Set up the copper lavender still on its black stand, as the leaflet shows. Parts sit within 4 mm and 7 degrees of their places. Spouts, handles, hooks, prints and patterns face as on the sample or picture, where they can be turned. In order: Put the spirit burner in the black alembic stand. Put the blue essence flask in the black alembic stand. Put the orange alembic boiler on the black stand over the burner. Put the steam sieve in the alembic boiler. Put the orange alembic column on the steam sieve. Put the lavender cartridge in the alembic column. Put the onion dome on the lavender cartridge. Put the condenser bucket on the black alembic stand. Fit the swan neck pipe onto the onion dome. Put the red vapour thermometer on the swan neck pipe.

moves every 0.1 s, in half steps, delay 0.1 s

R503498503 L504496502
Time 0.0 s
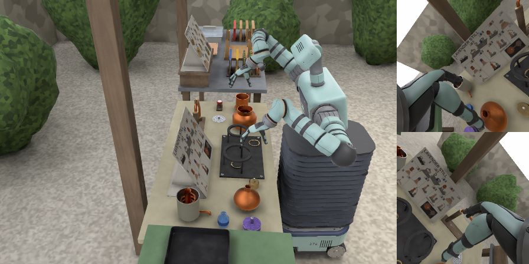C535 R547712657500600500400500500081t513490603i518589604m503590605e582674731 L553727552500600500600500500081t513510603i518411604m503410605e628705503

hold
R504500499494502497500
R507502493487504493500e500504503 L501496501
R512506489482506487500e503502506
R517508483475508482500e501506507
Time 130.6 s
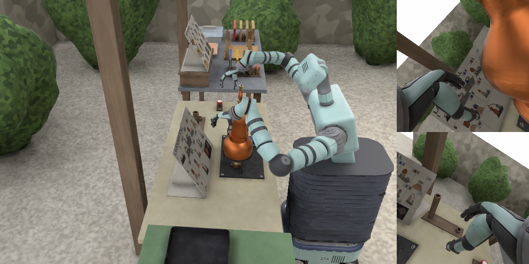C535 R535737701488596473403494522059t513504605i518575605m504575605e626714742 L520731588484598508585518450061t512497604i518424605m503424605e575725512

R491562583503508497500
R491562583504508496500
R490560582504506496500
R488560580504506496500
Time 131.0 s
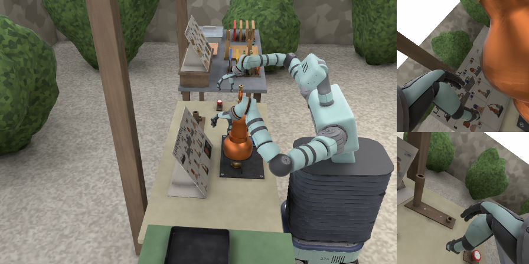C535 R532752720489596476404496527059t513504605i518575605m504575605e631716744 L520731588484598507585518450061t512497604i518424605m503424605e575725512

R490562582504506496500
R491562580503506497500
R490562579503506497500
R490562579504506499500
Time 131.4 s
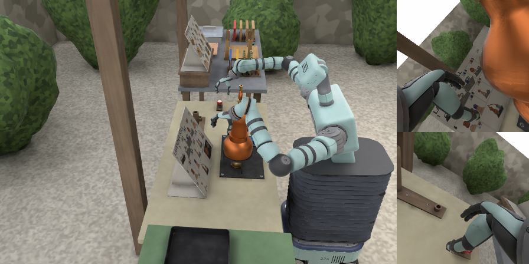C535 R529766739492597478405499531059t513504605i518575605m504575605e630721745 L520731588484598507585517450061t512497604i518424605m503424605e575725512

R490562576504504499500
R491556569503504497500
R492548555
R493538542503502500500
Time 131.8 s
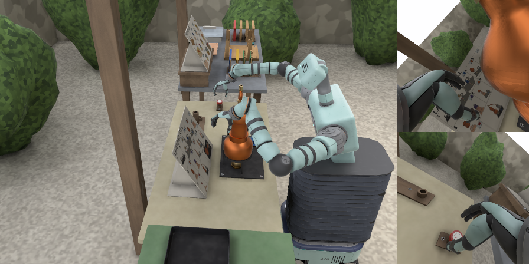C535 R527780756493598480406500534059t513504605i518575605m504575605e626730744 L520731588484598507585517450061t512497604i518424605m503424605e575725512

R497528525
R500518508
R501506501
R501498499
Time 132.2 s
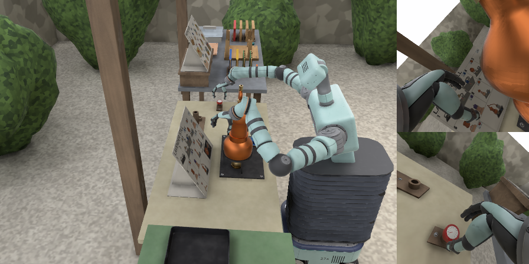C535 R526787761493598481406500534059t513504605i518575605m504575605e622736743 L520731588484598507585517450061t512497604i518424605m503424605e575725512

hold
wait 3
R500492494
hold
hold
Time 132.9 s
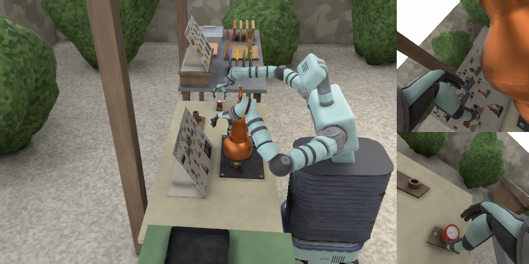C535 R526787761493598481406500534059t513504605i518575605m504575605e622736743 L520731588484598507585517450061t512497604i518424605m503424605e575725512

hold
R503508494500502500500t500505500i500494500m500495500
R503520492
R503526494t500505500m500495500
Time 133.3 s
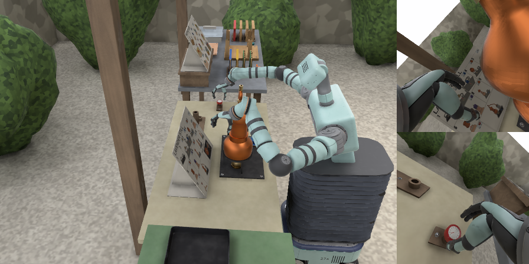C535 R526788760493598481406500535054t513506605i518572605m504573605e622736743 L520731588484598507585517450061t512497604i518424605m503424605e575725512

R503526497t500504500i500495500m500495500
R503520497t500504500i500495500m500495500
R502512496t500504500i500495500m500495500
Rt500504500i500495500m500495500
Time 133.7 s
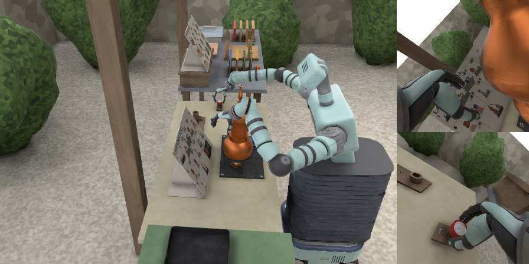C535 R526794760493598481406500535043t513511605i518566605m504567605e622739742 L520731588484598507585517450061t512497604i518424605m503424605e575725512

Rt500504500i500495500m500496500
Rt500504500i500495500m500496500
Rt500504500i500495500m500496500
Rt500499500i499500500m500496500
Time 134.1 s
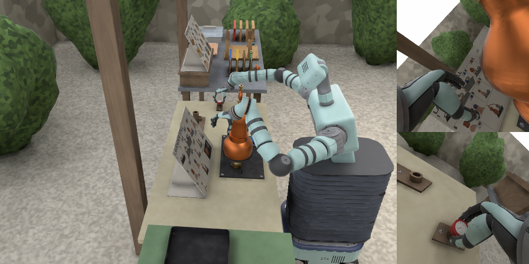C535 R526795760493598481406500535034t513514605i518560605m504562605e622739742 L520731588484598507585517450061t512497604i518424605m503424605e575725512

Rt500501500i500499500m499500500
Rt500506499i500497499
Rt501512498i500493498m500499499
Rt501514497i500492498m500496499
R501486499t501512498
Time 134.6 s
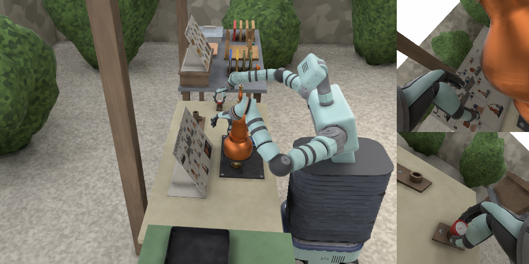C535 R526795760493598481406500535033t513515604i518560605m503562605e622739742 L520731588484598507585517450061t512497604i518424605m503424605e575725512

R503476497t501512498i499492498m500495499
R503466497
R503460497
R505458485
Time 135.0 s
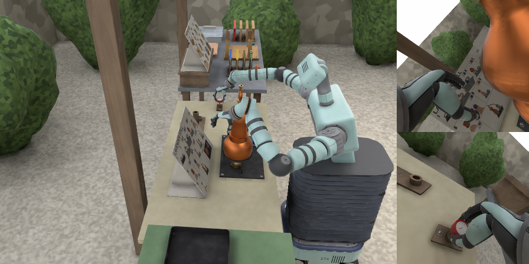C535 R526791760493598481406500535032t513516604i518559605m503561605e622737743 L520731588484598507585517450061t512497604i518424605m503424605e575725512

R506456469
R507446452
R510434438
R512426428
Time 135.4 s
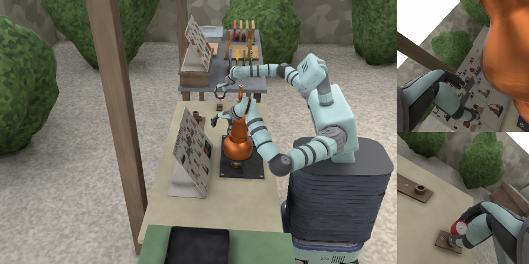C535 R526781754493598481406500535032t513516604i517559605m503561605e625731744 L520731588484598507585517450061t512497604i518424605m503424605e575725512

R510422421497500500500
R510420418
R510420418
R512422420
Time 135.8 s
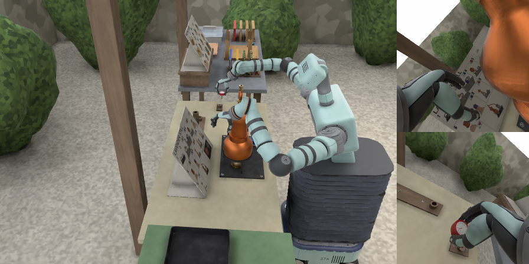C535 R528765737492598480406500535032t513516604i517559605m503561605e628723744 L520731588484598507585517450061t512497604i518424605m503424605e575725512

R512422420
R510422418
R510424418
R510424418
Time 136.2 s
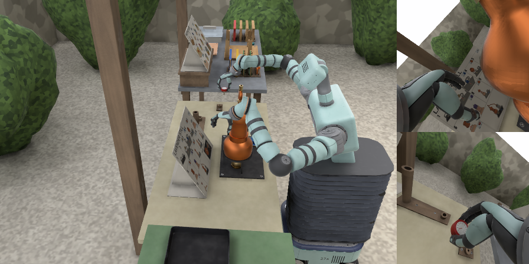C535 R531749719492598480407500535032t513516604i517559605m503561605e626718743 L520731588484598507585517450061t512497604i518424605m503424605e575725512

R510424418
R510422418501500499500
R512424420
R513424418
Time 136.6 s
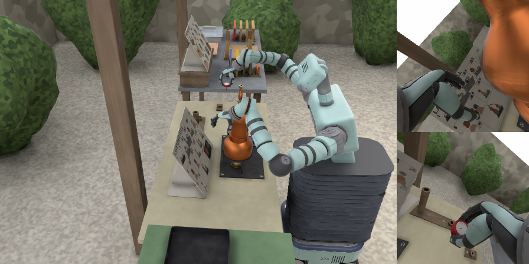C535 R533732701493598481407500536032t513516604i517559605m503561605e617715739 L520731588484598507585517450061t512497604i518424605m503424605e575725512

R512424417
R510426418
R512426420
R512426420
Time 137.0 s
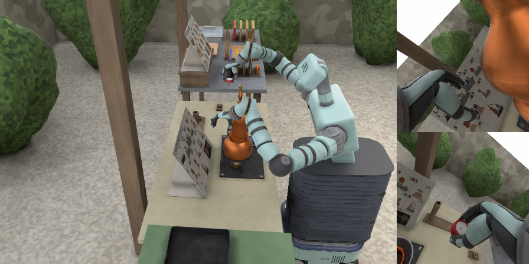C535 R535716683493598481407500536032t513516604i517559605m503561605e606707731 L520731588484598507585517450061t512497604i518424605m503424605e575725512

R512426417
R512426417
R512428417
R512430417
